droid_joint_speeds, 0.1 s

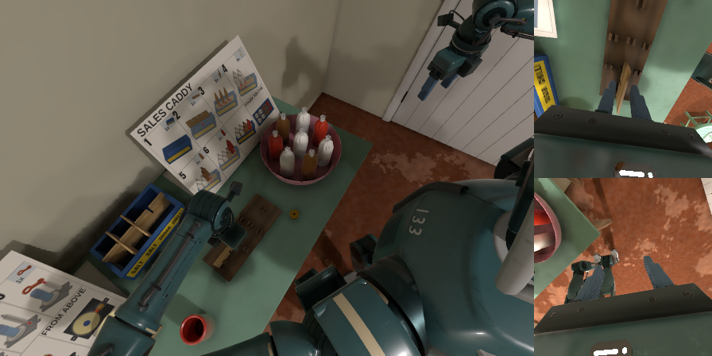R joints 119 76 -106 120 -79 96 -136, 366 -333 231, 1 0 -100, 0 -100 0, 70. L joints 108 78 -120 131 85 -78 -14, 326 308 105, 0 0 -100, -91 -41 0, 25. Torso joints 405. Base. Camera 121 276 762, 41 -18 -89, -49 -87 -5

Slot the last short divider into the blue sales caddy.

[0.00, 0.00, 0.00, 0.00, 0.00, 0.00, 0.00, 0.36, -0.27, -0.07, -0.11, -0.09, -0.26, 0.27, 0.04, 0.77, 0.000, 0.000, 0.000, 0.00]
